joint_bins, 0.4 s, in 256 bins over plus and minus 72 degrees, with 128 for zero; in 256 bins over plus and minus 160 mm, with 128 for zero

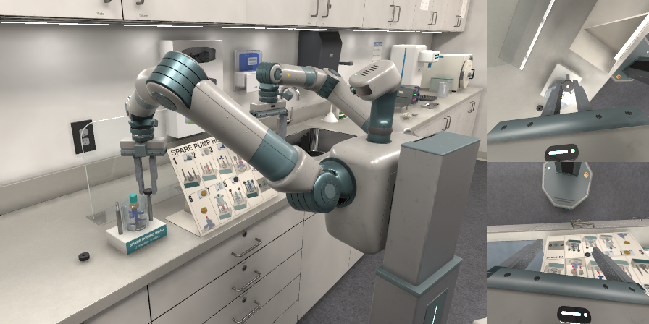R joints 116 6 -79 101 -62 98 -81, 434 79 235, 0 0 -100, 0 100 0, 128. L joints -18 135 5 101 132 -68 154, 517 500 155, 0 0 -100, -61 -79 0, 28. Torso joints 635. Base. Camera -479 891 615, 75 -57 -34, -61 -79 0

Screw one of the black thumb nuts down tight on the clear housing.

128 128 128 128 128 128 128 255 126 119 139 128 119 120 82 36 128 128 128 128
